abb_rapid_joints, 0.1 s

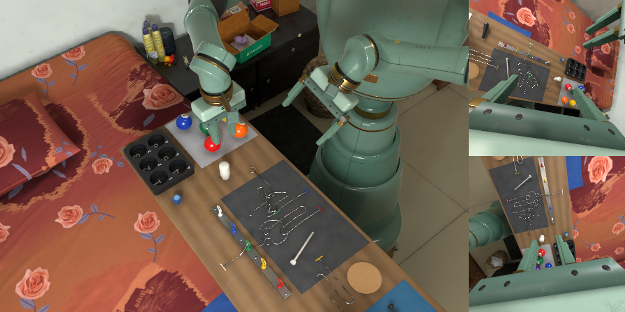R joints 82 30 -70 75 121 -126 19, 551 -201 390, 0 1 -100, 92 -39 -1, 35. L joints 101 20 -103 113 82 -63 106, 438 -50 401, 37 -44 -82, -33 -89 32, 110. Torso joints 437. Base. Camera 1119 228 1191, -51 -36 -78, -51 86 -7
T_ROB_R: MoveAbsJ [81.9,29.7,-69.8,74.7,121.4,-125.7,19.5], vmax, fine, tool0;
T_ROB_R: g_MoveTo 35.0;
T_ROB_L: MoveAbsJ [101.5,20.2,-103.0,113.2,82.2,-63.1,105.5], vmax, fine, tool0;
T_ROB_L: g_MoveTo 110.0;
Set_torso [436.7];
Set_base [0.0,0.0,0.0];

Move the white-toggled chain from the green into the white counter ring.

T_ROB_R: MoveAbsJ [83.1,30.5,-70.3,76.0,122.4,-125.8,20.3], vmax, fine, tool0;
T_ROB_L: MoveAbsJ [102.1,20.4,-102.4,114.2,82.3,-64.1,106.5], vmax, fine, tool0;
Set_torso [415.7];
Set_base [0.0,-0.1,0.0];
